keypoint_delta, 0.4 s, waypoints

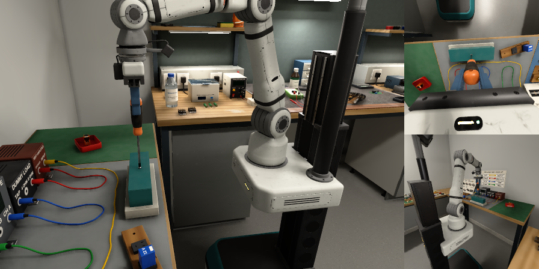R -167 218 677, 0 100 0, 25 0 -97, 31. Base. Camera 481, 1 39 92, 100 -2 0

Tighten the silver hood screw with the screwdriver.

R500506500502500491498500509 B501500500
